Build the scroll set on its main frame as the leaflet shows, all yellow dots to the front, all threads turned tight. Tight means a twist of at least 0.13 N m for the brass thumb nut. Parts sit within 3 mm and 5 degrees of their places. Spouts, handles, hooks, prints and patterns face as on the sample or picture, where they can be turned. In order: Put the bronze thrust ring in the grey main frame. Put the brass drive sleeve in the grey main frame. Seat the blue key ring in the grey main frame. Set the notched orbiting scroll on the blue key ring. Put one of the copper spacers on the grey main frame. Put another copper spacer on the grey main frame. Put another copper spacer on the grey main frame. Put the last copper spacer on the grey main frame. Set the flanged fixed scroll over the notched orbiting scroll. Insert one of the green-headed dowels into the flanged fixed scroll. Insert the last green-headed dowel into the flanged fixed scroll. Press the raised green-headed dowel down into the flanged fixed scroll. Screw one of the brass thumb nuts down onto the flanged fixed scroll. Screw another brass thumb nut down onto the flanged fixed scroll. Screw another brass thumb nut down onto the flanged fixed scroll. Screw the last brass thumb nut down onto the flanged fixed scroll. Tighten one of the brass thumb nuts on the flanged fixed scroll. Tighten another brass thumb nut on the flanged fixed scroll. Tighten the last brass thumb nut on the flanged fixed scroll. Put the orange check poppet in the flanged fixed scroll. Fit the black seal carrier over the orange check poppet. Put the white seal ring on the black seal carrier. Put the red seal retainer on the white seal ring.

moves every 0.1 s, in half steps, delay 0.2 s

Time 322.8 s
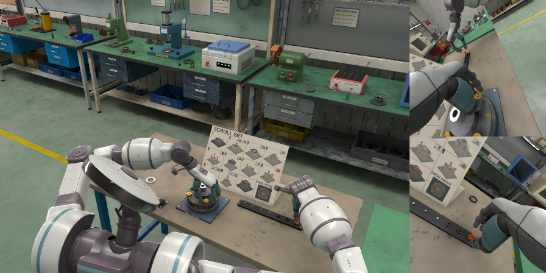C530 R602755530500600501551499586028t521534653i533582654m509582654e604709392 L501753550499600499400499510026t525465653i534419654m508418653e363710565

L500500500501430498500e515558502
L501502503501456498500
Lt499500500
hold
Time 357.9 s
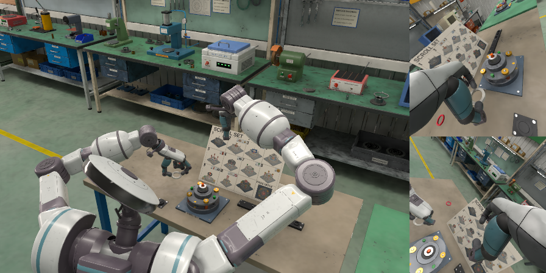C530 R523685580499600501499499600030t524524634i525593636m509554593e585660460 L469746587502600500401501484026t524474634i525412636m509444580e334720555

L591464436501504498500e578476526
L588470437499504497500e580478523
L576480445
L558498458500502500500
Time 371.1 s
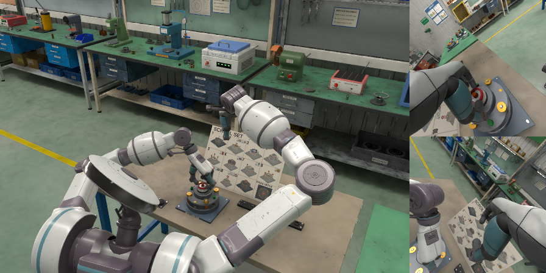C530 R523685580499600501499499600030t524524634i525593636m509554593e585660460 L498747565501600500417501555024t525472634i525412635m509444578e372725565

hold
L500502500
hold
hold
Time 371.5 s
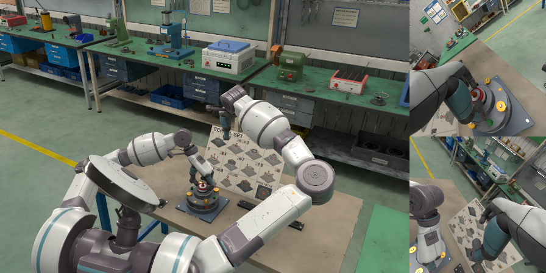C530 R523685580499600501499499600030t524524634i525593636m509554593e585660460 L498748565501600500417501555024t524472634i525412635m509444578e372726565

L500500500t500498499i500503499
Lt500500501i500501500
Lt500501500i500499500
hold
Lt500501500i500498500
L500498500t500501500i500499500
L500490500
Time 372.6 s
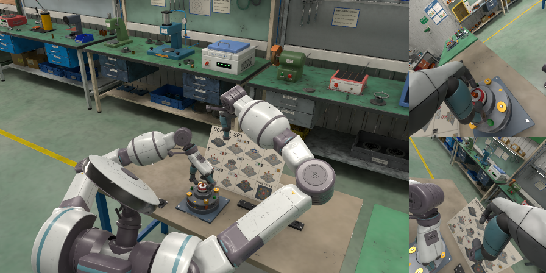C530 R523685580499600501499499600030t524524634i525593636m509554593e585660460 L498746565501600500417501555026t524474634i525411635m509444579e372725565

L428440496500466500500m500500507e414462487
L420446496498464499500e405470482
L420452496498464499500e410470478
L430466495497468501500m500500501e420476477
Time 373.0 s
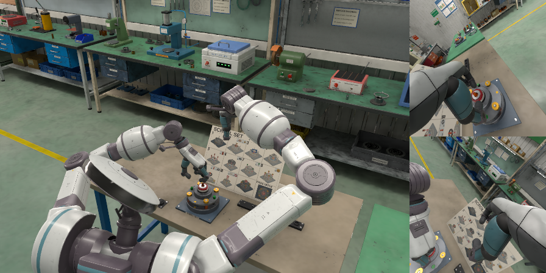C530 R523685580499600501499499600030t524524634i525593636m509554593e585660460 L486734564501600501407501537025t524474634i525411635m509446591e355716563

L445480497499474502500m500500501
L466496498500484500500
L482504498500492500500
hold
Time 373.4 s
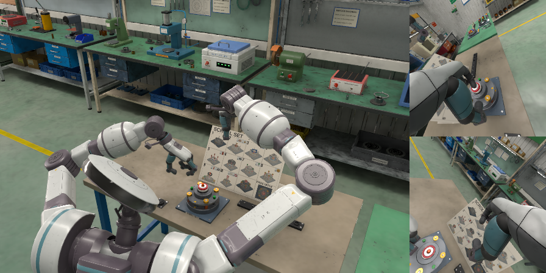C530 R523685580499600501499499600030t524524634i525593636m509554593e585660460 L472728563501600500401501517025t524474634i525411635m509446593e341713558

L499502502
hold
hold
hold
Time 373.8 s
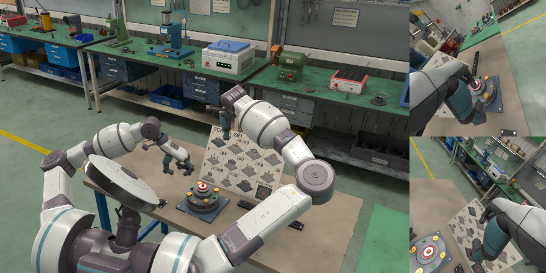C530 R523685580499600501499499600030t524524634i525593636m509554593e585660460 L471728563501600500401501515025t524474634i525411635m509446593e340713558

hold
hold
hold
hold
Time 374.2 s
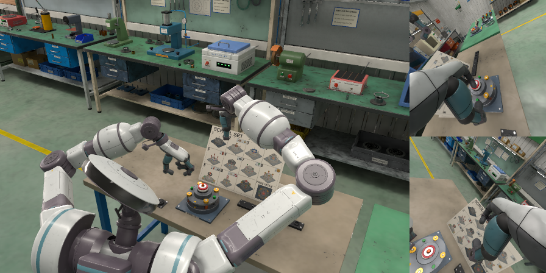C530 R523685580499600501499499600030t524524634i525593636m509554593e585660460 L471728563501600500401501515025t524474634i525411635m509446593e340713558

hold
hold
hold
hold
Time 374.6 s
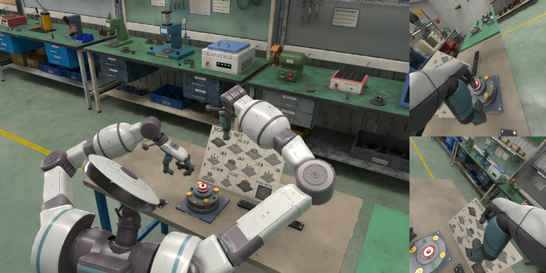C530 R523685580499600501499499600030t524524634i525593636m509554593e585660460 L471728563501600500401501515025t524474634i525411635m509446593e341713558

done
